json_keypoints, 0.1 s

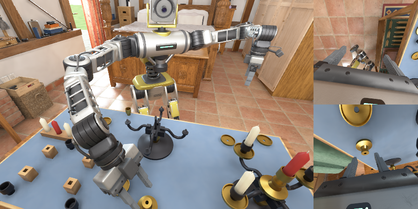R 656 -314 79, 44 37 -82, -64 77 1, 50. L 370 340 166, 0 0 -100, 66 -75 0, 110. Base. Camera 828 -345 488, -75 31 -59, 37 93 1
{"right": {"points": [603.5, -358.3, 177.3, 678.5, -340.7, 78.9, 633.7, -286.7, 79.4]}, "left": {"points": [369.8, 340.0, 286.1, 412.6, 291.3, 165.9, 327.1, 389.2, 166.2]}, "base": [0.0, 0.0, 0.000]}

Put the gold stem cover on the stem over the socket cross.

{"right": {"points": [602.9, -357.2, 175.1, 678.1, -340.1, 76.7, 633.1, -286.3, 76.6]}, "left": {"points": [369.8, 340.1, 286.1, 412.6, 291.4, 166.0, 327.1, 389.3, 166.2]}}
